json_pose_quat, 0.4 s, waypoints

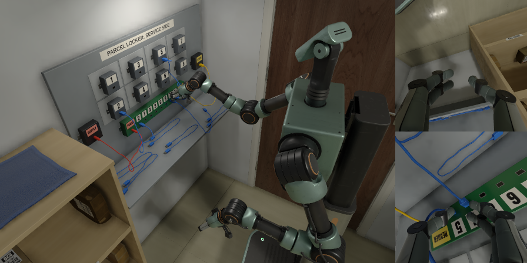R 758 -360 1009, 67 -21 -71, 59 74 34, 24, tips 0 -21 145, 12 23 147, -12 17 145. L 367 231 802, 56 -11 -82, 47 86 20, 26, tips 0 22 145, 12 -22 147, -12 -21 146. Base. Camera 98 849 1849, 32 -71 -62, -93 -37 -5
{"right": {"position": [0.758, -0.360, 1.009], "rotation": [0.377, 0.361, 0.852, 0.039], "gripper": 0.024, "thumb": [0.000, -0.021, 0.145], "index": [0.012, 0.023, 0.147], "middle": [-0.012, 0.017, 0.145]}, "left": {"position": [0.367, 0.231, 0.802], "rotation": [0.298, 0.264, 0.917, 0.023], "gripper": 0.026, "thumb": [0.000, 0.022, 0.145], "index": [0.012, -0.022, 0.147], "middle": [-0.012, -0.021, 0.146]}, "base": [0.000, 0.000, 0.000]}

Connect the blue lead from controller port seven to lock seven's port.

{"right": {"position": [0.600, -0.326, 1.030], "rotation": [0.449, 0.343, 0.824, 0.051], "gripper": 0.028, "thumb": [0.000, -0.023, 0.145], "index": [0.012, 0.022, 0.147], "middle": [-0.012, 0.021, 0.146]}, "left": {"rotation": [0.297, 0.264, 0.917, 0.023], "index": [0.012, -0.022, 0.146]}}
